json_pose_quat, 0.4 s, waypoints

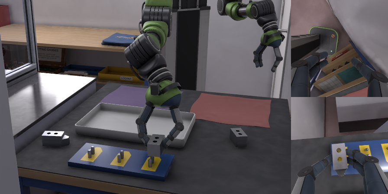R 675 -596 74, 38 -37 -85, -70 -71 0, 24, tips 0 -21 144, 12 21 147, -12 21 147. L 278 167 69, -3 -6 -100, 100 6 -3, 57, tips 0 38 146, 12 -36 146, -12 -36 146. Base. Camera 1398 -1026 493, -82 45 -34, 48 88 0
{"right": {"position": [0.675, -0.596, 0.074], "rotation": [0.105, 0.889, -0.365, 0.256], "gripper": 0.024, "thumb": [0.000, -0.021, 0.144], "index": [0.012, 0.021, 0.147], "middle": [-0.012, 0.021, 0.147]}, "left": {"position": [0.278, 0.167, 0.069], "rotation": [0.011, 0.685, 0.728, -0.033], "gripper": 0.057, "thumb": [0.000, 0.038, 0.146], "index": [0.012, -0.036, 0.146], "middle": [-0.012, -0.036, 0.146]}, "base": [0.000, 0.000, 0.000]}

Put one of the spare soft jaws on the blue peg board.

{"right": {"position": [0.671, -0.608, 0.073], "rotation": [0.108, 0.887, -0.370, 0.256], "gripper": 0.009, "thumb": [0.000, 0.007, 0.131], "index": [0.012, -0.004, 0.136], "middle": [-0.012, -0.004, 0.136]}, "left": {"position": [0.278, 0.168, 0.069], "rotation": [0.012, 0.685, 0.728, -0.033], "gripper": 0.058, "index": [0.012, -0.037, 0.146], "middle": [-0.012, -0.037, 0.146]}}
